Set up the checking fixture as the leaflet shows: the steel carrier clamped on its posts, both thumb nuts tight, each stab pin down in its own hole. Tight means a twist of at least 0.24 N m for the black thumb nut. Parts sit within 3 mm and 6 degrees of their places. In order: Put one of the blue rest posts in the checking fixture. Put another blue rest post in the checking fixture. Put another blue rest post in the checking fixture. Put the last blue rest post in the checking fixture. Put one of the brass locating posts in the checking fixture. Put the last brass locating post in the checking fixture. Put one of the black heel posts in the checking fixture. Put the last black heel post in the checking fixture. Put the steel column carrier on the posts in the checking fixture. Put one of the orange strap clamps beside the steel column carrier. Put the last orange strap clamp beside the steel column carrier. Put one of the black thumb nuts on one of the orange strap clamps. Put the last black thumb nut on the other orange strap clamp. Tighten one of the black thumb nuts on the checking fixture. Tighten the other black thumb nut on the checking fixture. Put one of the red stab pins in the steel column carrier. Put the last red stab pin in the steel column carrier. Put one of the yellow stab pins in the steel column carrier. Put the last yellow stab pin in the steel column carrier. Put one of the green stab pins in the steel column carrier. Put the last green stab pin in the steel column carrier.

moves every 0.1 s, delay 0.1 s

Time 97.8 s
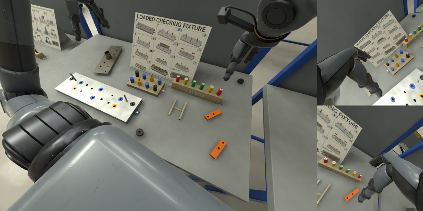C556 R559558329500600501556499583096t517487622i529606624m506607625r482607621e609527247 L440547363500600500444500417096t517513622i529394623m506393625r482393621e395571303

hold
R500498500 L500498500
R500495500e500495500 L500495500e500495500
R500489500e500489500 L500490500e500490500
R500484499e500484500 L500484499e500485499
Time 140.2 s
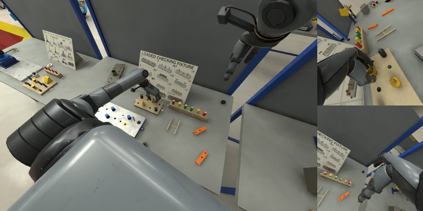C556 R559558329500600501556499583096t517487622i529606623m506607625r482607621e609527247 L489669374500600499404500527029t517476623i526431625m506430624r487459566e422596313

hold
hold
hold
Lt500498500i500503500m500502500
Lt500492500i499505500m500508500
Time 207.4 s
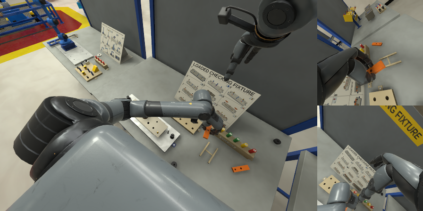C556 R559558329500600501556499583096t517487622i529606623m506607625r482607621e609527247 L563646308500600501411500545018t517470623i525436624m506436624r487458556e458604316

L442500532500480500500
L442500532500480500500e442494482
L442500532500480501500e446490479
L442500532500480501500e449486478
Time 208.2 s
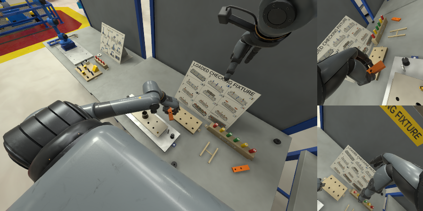C556 R559558329500600501556499583096t517487622i529606623m506607625r482607621e609527247 L513647337500600500401500487018t517470623i525436624m506436624r487458556e410596300

L442500533500480500500
L442500533500480500500e477485473
L442500532500480501500e482488474
L442500532500479501500
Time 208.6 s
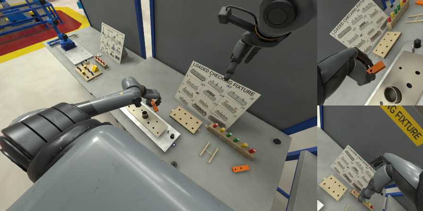C556 R559558329500600501556499583096t517487622i529606623m506607625r482607621e609527247 L488647351501600500409501458018t517470623i525436624m506436624r487458556e397588290

L442500533500480500500
L443501533500482500500
L444502532501484501500
L450506528500488501500
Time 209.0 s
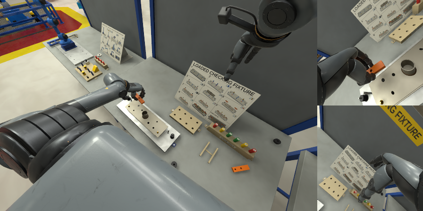C556 R559558329500600501556499583096t517487622i529606623m506607625r482607621e609527247 L464647365501600500424500434018t517470623i525436624m506436624r487458556e392583282

L459511523500493500500
L474513515
L487512507
L496507502
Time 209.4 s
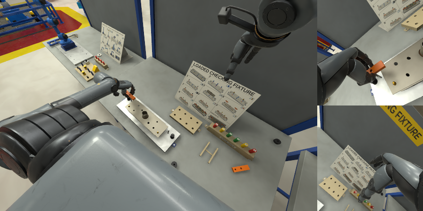C556 R559558329500600501556499583096t517487622i529606623m506607625r482607621e610527247 L449652374501600500431500428018t517470623i525436624m506436624r487458556e391581281

L499502500
hold
hold
hold
hold
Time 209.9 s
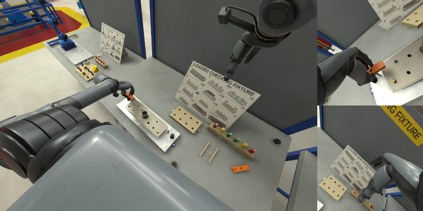C556 R559558329500600501556499583096t517487622i529606623m506607625r482607621e609527247 L448653374500600500431500428018t517470623i525436624m506436624r487458556e391582281

L501500500
L501502501
L501504502
L500504501
L500504500
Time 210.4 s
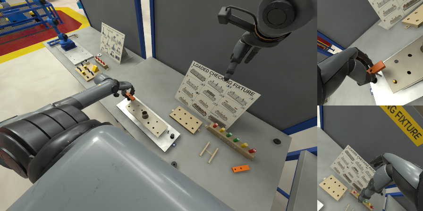C556 R559558329500600501556499583096t517487622i529606623m506607625r482607621e609527247 L448655375500600500431500428018t517470623i525436624m506436624r487458556e391583282

L500503500
L500502500
L500502500
L500504499
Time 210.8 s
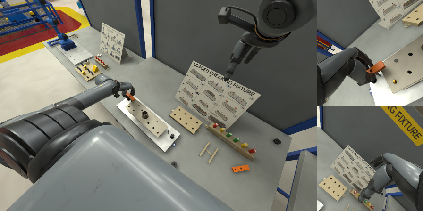C556 R559558329500600501556499583096t517487622i529606623m506607625r482607621e609527247 L448656375500600500431500428018t517470623i525436624m506436624r487458556e392583282

L500505499500501500500
L500505500
L500505500
L501505500
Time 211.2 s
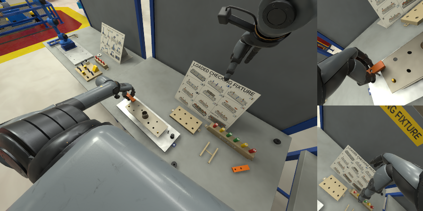C556 R559558329500600501556499583096t517487622i529606623m506607625r482607621e609527247 L448659375500600500430500429018t517470623i525436624m506436624r487458556e392584283

L501505500
L500505500
L500505499
L500505499
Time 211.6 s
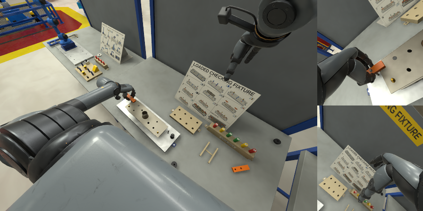C556 R559558329500600501556499583096t517487622i529606623m506607625r482607621e609527247 L448661375500600500430500429018t517470623i525436624m506436624r487458556e393585283

L500504500m500513495r500499500
L500502500
hold
L500501500500501500500
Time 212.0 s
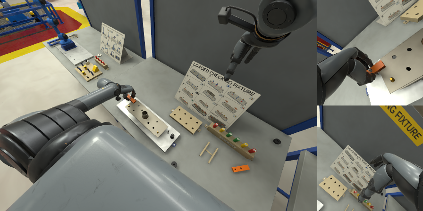C556 R559558329500600501556499583096t517487622i529606623m506607625r482607621e609527247 L448663375500600500430500429018t517470623i525436624m506436624r486457556e394586283

hold
hold
hold
Rr500498500
Rr502475501
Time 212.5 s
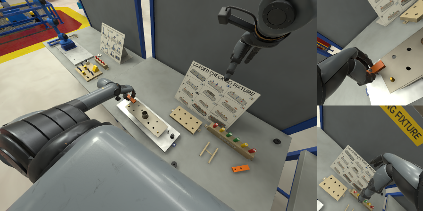C556 R559558329500600501556499583096t517487622i529606623m506607625r482607621e609527247 L448663375500600500429500429018t517470623i525436624m506436624r486457556e394586283

Rr505446485
Rr504442459
Rr502463447
Rr500487467
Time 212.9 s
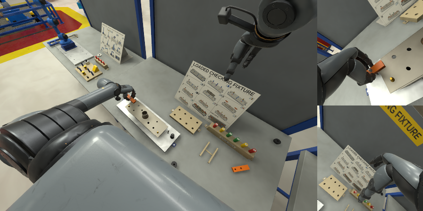C556 R559558329500600501556499583096t517487622i529606623m506607625r487545592e609527247 L448663375500600500429500429018t517470623i525436624m506436624r486457556e394586283

hold
Rr500500495
Rr500501496
R499501500500500501500
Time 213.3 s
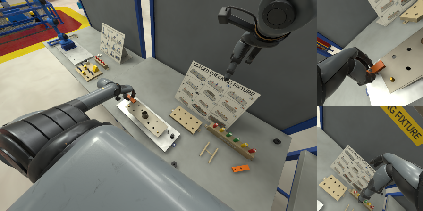C556 R559558329500600501556499583096t517487622i529606623m506607625r487540568e609527247 L448663375500600500429500429018t517470623i525436624m506436624r486457556e394586283

R497505498499500504500
R493509496498501508500
R489512494497501512500
R485515492496502516500e505510495
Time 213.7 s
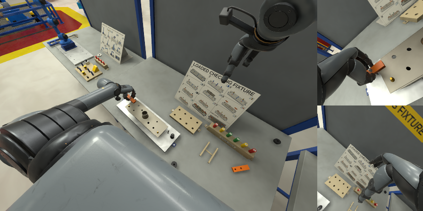C556 R556561327489599498556508582096t517487622i529606623m506607625r487540567e610530246 L448663375500600500429500429018t517470623i525436624m506436624r486457556e394586283

R482517489495503520500
R479517486494504524500
R476515484492506528500e508524490
R474512483490508532500e508522487
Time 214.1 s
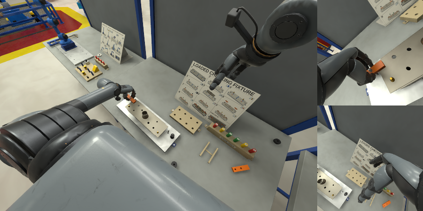C556 R547567322461592493555530578096t517487622i529606623m506607625r487540567e613536244 L448663375500600500429500429018t517470623i525436624m506436624r486457556e394586283

R472507481488511535500e508526485
R472501481486513538500e508530482
R475494482483516541500e507532479
R480488485479519544500e506534475
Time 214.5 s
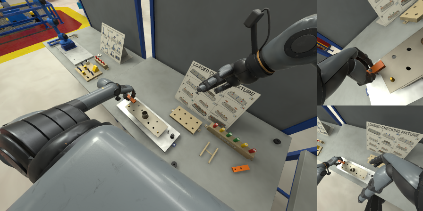C556 R534568314419557489540568561096t517487622i529606623m506607625r487540567e616547238 L448663375500600500429500429018t517470623i525436624m506436624r486457556e394585283

R488481489476521546500e504532473
R497477494472523547500e503533469 Lt504473490
R508475501469524548500e500533468
R520478507465525550500e498532463
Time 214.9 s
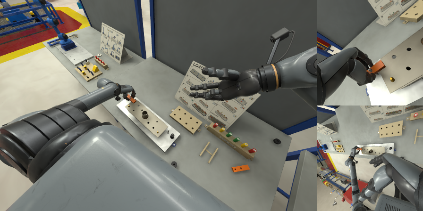C556 R529557311401493511495597522096t517487622i529606623m506607625r487540567e618560226 L448663375500600500429500429018t517470623i525436624m506436624r486457556e393586283

R534484512461526551500e496529460
R546493516458526552500e494527458
R556506517456525553500e491525457
R564522516454524554500e489521455
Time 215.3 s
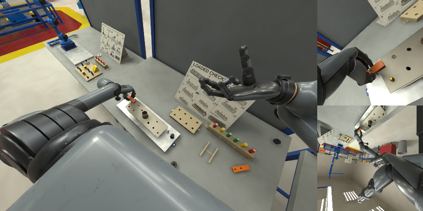C556 R546550318439451562429568485096t517487622i529606623m506607625r487540567e617572210 L448663375500600500429500429018t517470623i525436624m506436624r486457556e393586284

R568539512452523554500e487517455
R567555505452522555500e485514455
R564568496452522556500e483510455
R559578486453524555500e481507456
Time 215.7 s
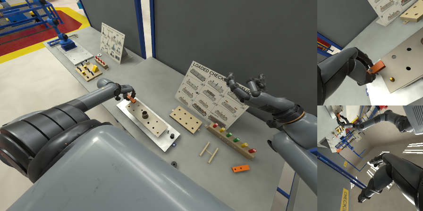C556 R577570323497486599401484495096t517487622i529606623m506607625r487540567e612579191 L448663375500600500429500429018t517470623i525436624m506436624r486457556e393586284

R553581478456526550500e480506459
R546577472460527542500e479507464
R536567467463525534500
R525559462466521528500e478507472
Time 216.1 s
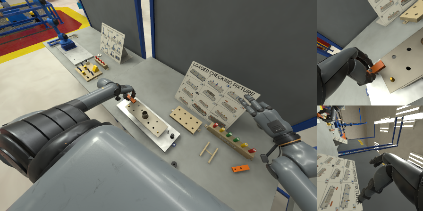C556 R601608311519559579446439558096t517487622i529606623m506607625r487540567e602581172 L448663375500600500429500429018t517470623i525436624m506436624r486457556e393586284

R516552459469518523500
R507544456471514520500e479506478
R503533457474511517500e481505481
R501523460477508513500e483504485
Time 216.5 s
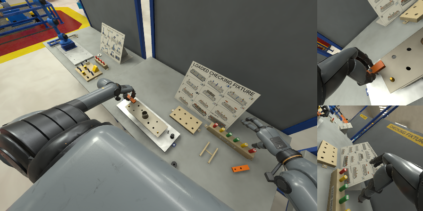C556 R605627294510588547476456587096t517487622i529606623m506607625r487540567e596582164 L448663375500600500429500429018t517470623i525436624m506436624r486457556e393586284

R502514464480505508500e485505488
R503507469483503505500e487505491
R504502472485501503500e489505493
R505498475487500501500e491504495
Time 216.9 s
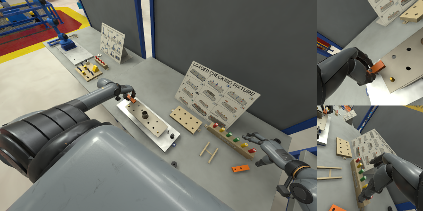C556 R605633278501598522487479597096t517487622i529606623m506607625r487540567e589584158 L448663375500600500429500429018t517470623i525436624m506436624r486457556e393586284

R505497477489500500500e492504496
R504497480491500500500e493503496
R503497483492499500500e494503497
R503497485493499500500e495502498
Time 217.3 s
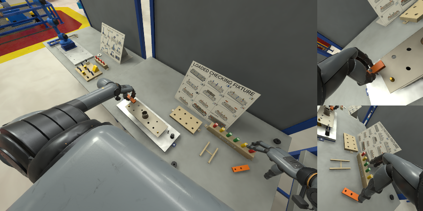C556 R606632267500600507487493599096t517487622i529606623m506607625r487540567e585585156 L448663375500600500429500429018t517470623i525436624m506436624r486457556e393586284

R503498489495499500500e496502499
R502499492497500500500e498501499
R500499496498500500500e499500499
hold
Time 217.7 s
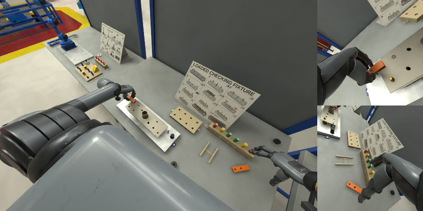C556 R607632263500600500487500599096t517487622i529606623m506607625r487540567e583586155 L448663375500600500429500429018t517470623i525436624m506436624r486457556e393586284

hold
hold
R502509502t500501500i500499500m500499500 Lt503476491i499512496m500511495
R503520503t500506502i499494501m500493500 Lt501489497i500506498m500505498
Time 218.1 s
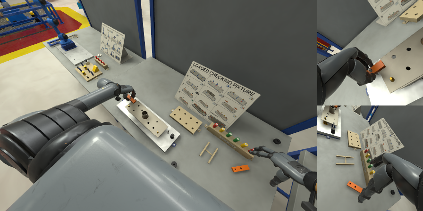C556 R607632263500600500486500599096t517487622i529606623m506607625r487540567e583587155 L448663375500600500429500429018t517470623i525436624m506436624r486457556e394586284

R504533504t500512502i499489501m500488500 L500500500t500501500i500499500m500500501
R505543505t500514501i499486501m500488500 Lt500501500m500499500
R505549506t500511500i499488500m500488500 L500499500t500501500i500499500m500499500
R504550505t500509499i499489500m500488500 L500497500t500502500i500498500m500498499
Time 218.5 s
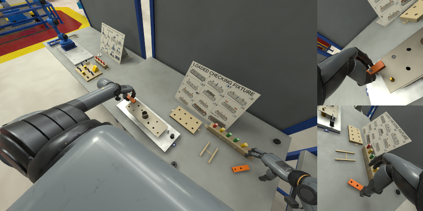C556 R609647264500600500486500599076t517501624i528592625m506594625r487540567e582590158 L448663375500600500429500429022t517473623i525434624m506434625r486457556e393586283

R503547503t500511500i499489500m500488500 L500491500t500503500i500496500m500496500
R502541502t500513500i499488500m500488500 L501483499500501500500t500509500i501491500m500491500r500502504
R501531500t500505500i500499500m500499500 L504477496500508501500t500507500i501493500r500503506
R500520500t500514499i500495500m500495499r500500498 L508473492500516501500r500502507
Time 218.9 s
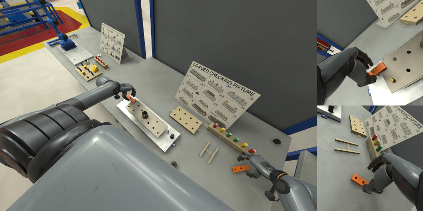C556 R611666266500600500486500599048t517514624i526578625m506579625r487540567e581596163 L448658374500600500428500431035t517478623i526427624m506428624r487458559e392584283

R500509500t500501500i500497500m500496500r500500499 L512472487500523500500m500499500r500500506
Rt500502500r500500501 L515474484499527500500r500500504
Rt500507499i500495499m500496499r500501500 L517479483499526500500
Rt501518496i499491498m500492498r500500497 L517484484499521500500r500500501
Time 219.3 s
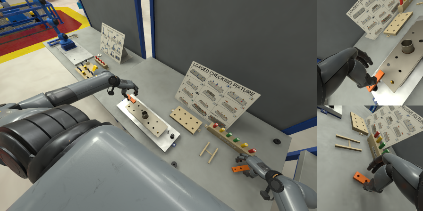C556 R611670266500600500486500599041t517518624i526575625m506576625r487540567e581598164 L454647369499600501409500459040t517481623i526425624m506425624r487460566e389574287

Rt500498500i500501500m500500501r500499500 L512494488499512500500r500500501
Rm500503501r500499501 L506503493
R500500500m500504501r500500502 L502505497500501499500
hold
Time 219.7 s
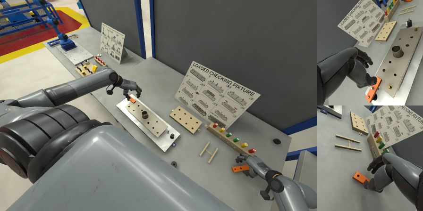C556 R611670266500600500486500599038t517521623i526574625m506575625r487540566e580598164 L458645364499600500404499473040t517481623i526425624m506425624r487460567e388572289

hold
hold
hold
R502502500
R503504499
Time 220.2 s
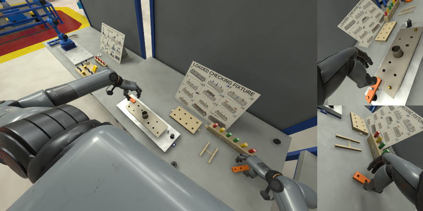C556 R611670266500600500486500599040t517518623i526575625m506575625r487540567e580598164 L458645364500600500404500473040t517481623i526425624m506425624r487460567e389572289

R503504499
R503504499
R504505499
R503506499
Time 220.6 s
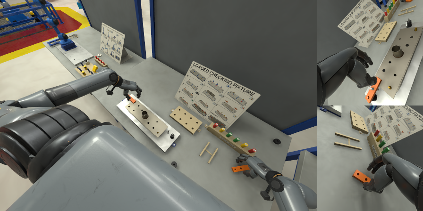C556 R612672266500600500486500599040t517518623i526575625m506575625r487540567e581598165 L458645364500600500404500473040t517481623i526425624m506425624r487460567e389572289

R502506500
R501505500
R501505500
R500505500
